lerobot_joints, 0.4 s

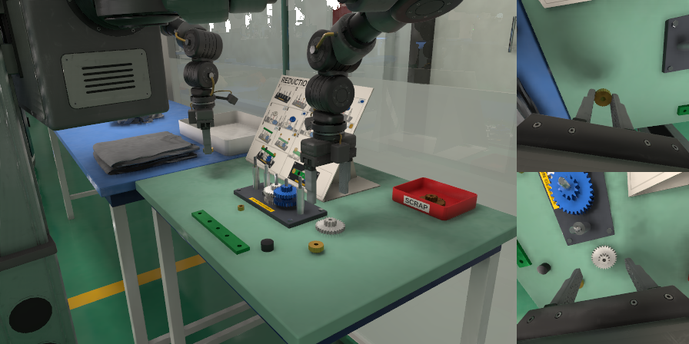R joints 92 28 -119 112 -63 -9 -94, 450 -213 882, 0 0 -100, 100 -9 0, 77. L joints 91 34 -116 120 -67 -12 145, 421 234 894, 0 0 -100, -49 -87 0, 28. Torso joints 795. Base. Camera -143 -775 1220, 56 76 -33, 80 -60 -5
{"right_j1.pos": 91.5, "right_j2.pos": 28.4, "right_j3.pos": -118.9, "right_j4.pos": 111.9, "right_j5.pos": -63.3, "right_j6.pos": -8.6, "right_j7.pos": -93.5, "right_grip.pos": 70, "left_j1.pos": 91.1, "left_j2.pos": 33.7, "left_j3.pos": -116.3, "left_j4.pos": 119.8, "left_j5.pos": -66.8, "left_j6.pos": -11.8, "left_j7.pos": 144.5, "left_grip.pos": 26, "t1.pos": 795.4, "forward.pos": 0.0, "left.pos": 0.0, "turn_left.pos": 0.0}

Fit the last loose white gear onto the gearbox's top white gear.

{"right_j1.pos": 87.4, "right_j2.pos": 28.6, "right_j3.pos": -120.1, "right_j4.pos": 108.4, "right_j5.pos": -60.8, "right_j6.pos": -11.6, "right_j7.pos": -97.2, "right_grip.pos": 70, "left_j1.pos": 91.1, "left_j2.pos": 33.7, "left_j3.pos": -116.3, "left_j4.pos": 119.9, "left_j5.pos": -66.8, "left_j6.pos": -11.8, "left_j7.pos": 144.6, "left_grip.pos": 0, "t1.pos": 795.5, "forward.pos": 0.2, "left.pos": 0.0, "turn_left.pos": 0.0}
